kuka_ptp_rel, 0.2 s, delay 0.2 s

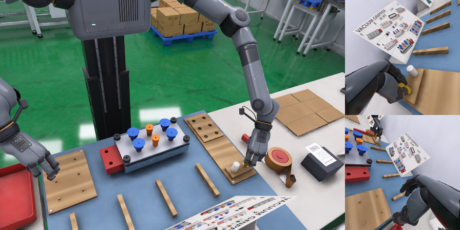R joints 7 100 -53 125 51 -11 22, 425 -336 193, 0 1 -100, 83 56 0, 57, tips 17 10 123, 27 83 125, 6 83 125, -13 41 66. L joints 43 59 -70 64 118 -28 -54, 600 366 72, 1 -1 -100, -76 65 -1, 7, tips 17 -35 123, 24 -57 124, 6 -61 124, -13 -41 58. Torso joints 859. Base. Camera 937 -230 821, -62 39 -68, 46 88 9

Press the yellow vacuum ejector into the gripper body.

R: PTP_REL {A1 0.16, A2 0.31, A3 -0.09, A4 0.15, A5 0.35, A6 0.12, A7 -0.14}
R: GRIP(57.0)
L: PTP_REL {A1 6.22, A2 8.43, A3 -6.79, A4 11.89, A5 -1.56, A6 2.32, A7 8.47}
L: GRIP(0.0)
SET_torso({t1 -1.3})
